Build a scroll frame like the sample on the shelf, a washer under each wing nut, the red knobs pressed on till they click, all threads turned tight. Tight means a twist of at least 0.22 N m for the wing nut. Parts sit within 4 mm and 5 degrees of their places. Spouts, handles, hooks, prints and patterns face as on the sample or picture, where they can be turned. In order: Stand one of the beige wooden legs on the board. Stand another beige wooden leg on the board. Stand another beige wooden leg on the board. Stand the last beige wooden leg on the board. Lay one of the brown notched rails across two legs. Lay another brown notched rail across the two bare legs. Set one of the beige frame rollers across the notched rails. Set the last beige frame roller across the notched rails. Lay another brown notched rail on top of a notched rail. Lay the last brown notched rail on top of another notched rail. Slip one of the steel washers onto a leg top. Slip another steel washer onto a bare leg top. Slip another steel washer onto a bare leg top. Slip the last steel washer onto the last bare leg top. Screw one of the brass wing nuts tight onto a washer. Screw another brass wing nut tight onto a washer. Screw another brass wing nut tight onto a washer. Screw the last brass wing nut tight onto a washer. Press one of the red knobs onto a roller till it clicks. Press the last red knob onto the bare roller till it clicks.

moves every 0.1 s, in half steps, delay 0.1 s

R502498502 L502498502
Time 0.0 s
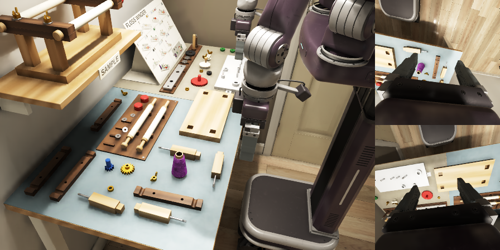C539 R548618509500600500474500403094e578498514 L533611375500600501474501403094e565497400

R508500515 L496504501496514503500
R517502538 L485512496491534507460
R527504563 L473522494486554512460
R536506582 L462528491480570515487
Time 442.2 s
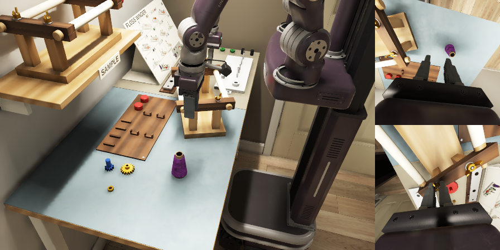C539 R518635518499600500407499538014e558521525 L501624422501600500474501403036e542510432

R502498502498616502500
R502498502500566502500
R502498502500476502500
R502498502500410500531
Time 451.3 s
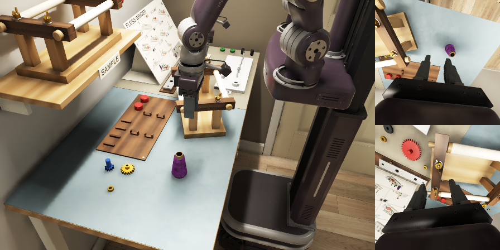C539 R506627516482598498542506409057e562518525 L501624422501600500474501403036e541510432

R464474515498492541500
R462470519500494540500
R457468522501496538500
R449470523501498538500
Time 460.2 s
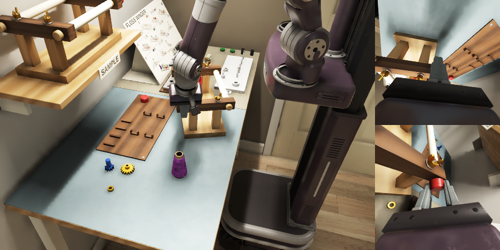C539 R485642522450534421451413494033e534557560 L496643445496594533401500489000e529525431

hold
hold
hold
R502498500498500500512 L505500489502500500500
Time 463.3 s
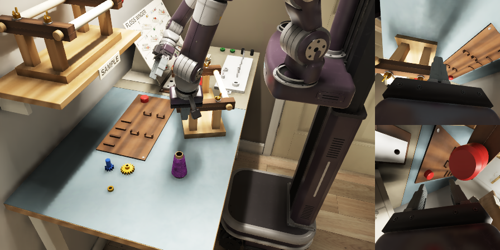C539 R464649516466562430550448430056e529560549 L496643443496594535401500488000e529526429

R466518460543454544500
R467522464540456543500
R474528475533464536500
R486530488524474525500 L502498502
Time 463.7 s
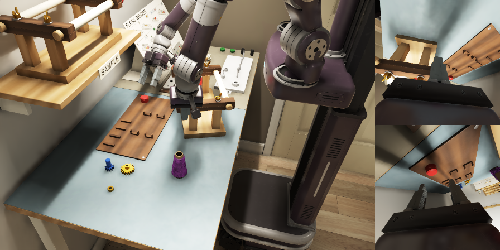C539 R456653508467572439581489443056e526564540 L496643443496594535401500488000e529526429

R495522497514486512500
hold
hold
hold
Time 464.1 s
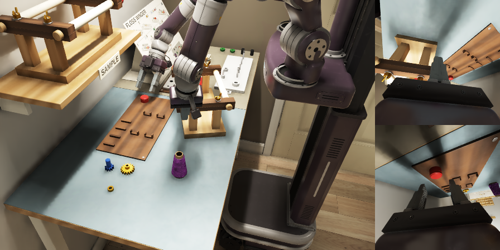C539 R455657507466575442587501450056e526568537 L496643443496594535401500488000e529526429

hold
R499520492
R494542487
R492548485
R492538489498502502500
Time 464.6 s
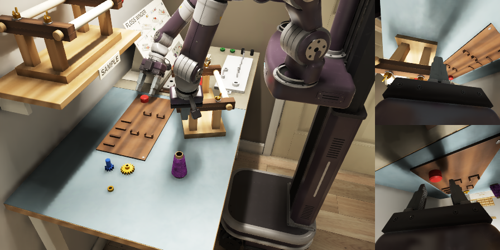C539 R454661505467575442587500450056e525572536 L496643443496594535401500488000e529526429

R499522494
R502506498
hold
hold
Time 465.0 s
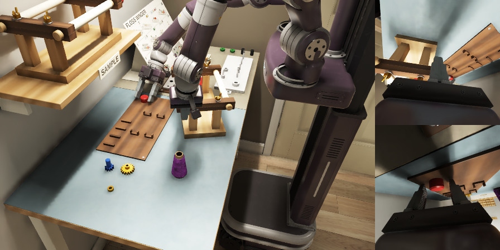C539 R453667503466574442586501449056e525578535 L496643443496594535401500488000e529526429

R502498502500500500460
R502498502500500500460
R502498502500500500460
R502498502500500500490
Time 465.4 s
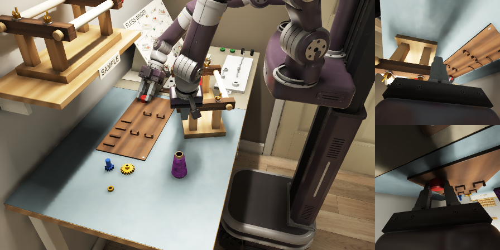C539 R453667503466574442586501449032e525578535 L496643443496594535401500488000e529526429

R502498502500500500490
R502498502500500500490
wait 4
R504472501 L525504494499484494500
R508444501495502497500 L548510485498464486500
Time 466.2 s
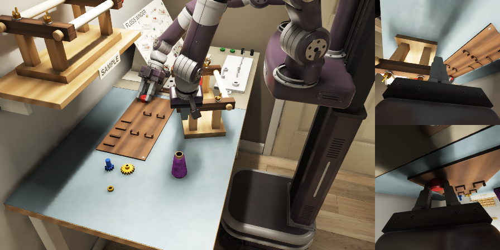C539 R453667503466574442586500449032e525578535 L496643442496594535401500487000e529526429

R521420507486510490500 L559504472497444480500
R534410513477516481500 L551494462496434474500
R541404520472520476500 L540488466496432472500
R546408528470520472500 L531486473496432474500
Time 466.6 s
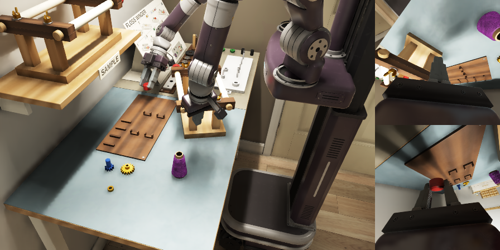C539 R458650505467570437581487443032e526564538 L507643436497595532416515449000e532524426

R555416533466522471500 L526484482494434475500
R564422537463524469500 L523484489494436475500
R573432542463526469500 L524486497496436474500
R579444545461526467500 L527488502496432474500
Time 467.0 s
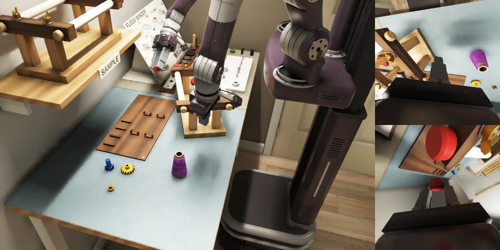C539 R469633512468561427564457436032e532549545 L512641432501596528453525416000e534520424

R583460547461526465500 L531492508496430472500
R588474548459526465500 L536494511496428472500
R590490548459526467500 L541496518496424470500
R590502548461526467500 L548500524496420470500
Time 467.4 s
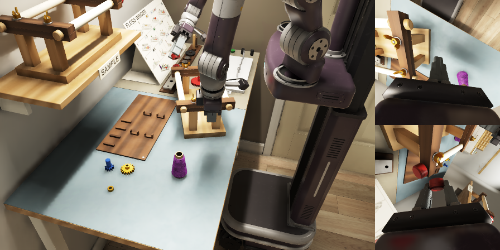C539 R486626522465546419538428442032e539541556 L518639434506596527506527404000e535517424

R589516546461526467500 L553504529496418468500
R589524542461528467500 L557506534496416468500
R586534536461528467500 L556510537496420468500
R583542533461526465500 L550512539496424470500
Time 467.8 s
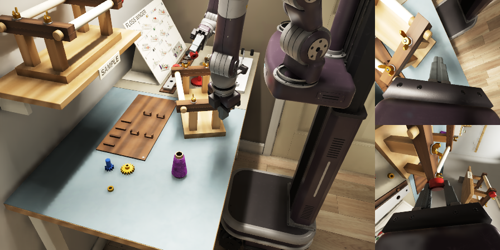C539 R504630531457532416510409460032e545545569 L529640440511595529564515425000e534517426

R580548521458528463500 L536512537496436474500
R572548508461528465500 L518508530497452482500
R555536488470524472500 L508504517499472490500
R535520473479516481500
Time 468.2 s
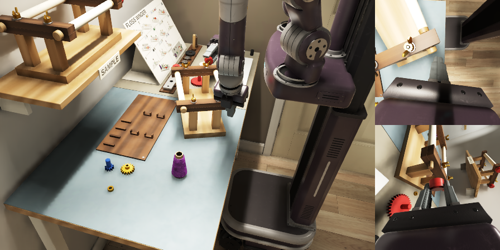C539 R520640535447520418481402489032e550559582 L535643447514594532591500458000e532519429

R517508477
R507502489495502497500
hold
R502498500500500500500
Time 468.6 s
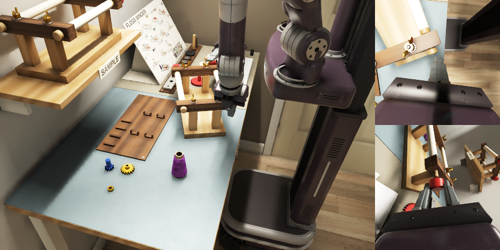C539 R523642532444517419474403497032e551564583 L535643447514594532591500460000e532519429

hold
R503498495 L502498502
R503498492
R503498492 L503498504
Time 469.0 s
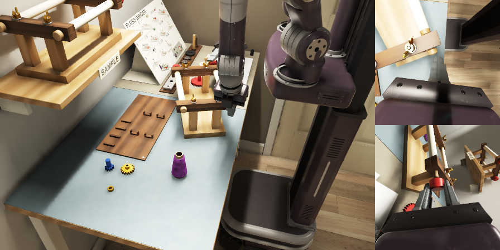C539 R523642531444518419474403497032e551564583 L535643448514594532591500459000e532519429

R503496492
R503498490 L500500502
R503498490 L500500502
R503498490 L503498504
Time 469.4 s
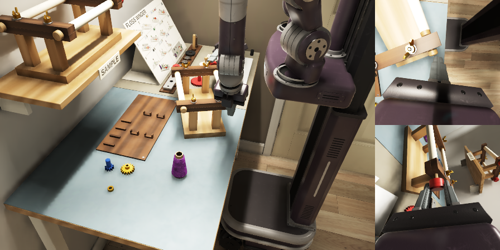C539 R523642529444518419474403497032e550564582 L535643448514594532591500459000e532519430

R503498492
R505498491
R505498489
R503498490 L500500502
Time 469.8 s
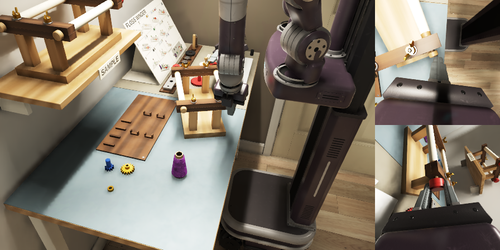C539 R523642527443518419474403497032e549564581 L535643449514594532591500459000e532519430

R503498490 L501500504
R503498492 L501498506
R505498489 L501498506
R504498487 L501498508
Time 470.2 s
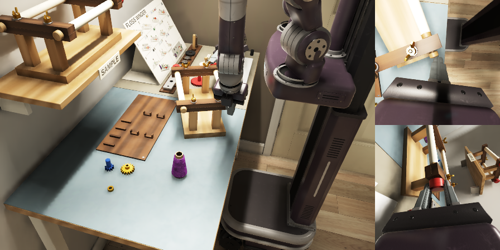C539 R523642526443518420475403497032e549564580 L535643449514594531591500459000e532519431

R504500483 L501500508
R505500481 L501500510
R502498500500500500500 L502498500502500500500
hold
